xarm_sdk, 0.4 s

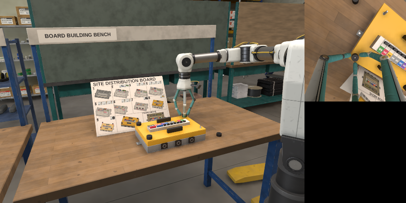R 545 -191 77, 0 0 -100, 44 90 0, 32, tips 0 -23 199, 20 11 199, -19 11 200. Base. Camera -21 723 497, 63 -72 -30, -76 -65 -3
arm.set_servo_cartesian([544.7, -190.7, 77.3, -180.0, -0.2, 154.0])
arm.set_gripper_position(157)
arm.move_thumb(0.0, -22.6, 199.4)
arm.move_index(19.9, 11.0, 199.2)
arm.move_middle(-19.4, 10.9, 199.8)
base.move(0.0, 0.0, 0.0)

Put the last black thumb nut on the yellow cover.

arm.set_servo_cartesian([523.8, -192.8, 133.7, -180.1, -0.2, 157.6])
arm.set_gripper_position(158)
arm.move_thumb(0.0, -22.7, 199.3)
arm.move_index(19.9, 11.1, 199.1)
arm.move_middle(-19.6, 10.9, 199.8)
base.move(0.0, 0.1, 0.0)
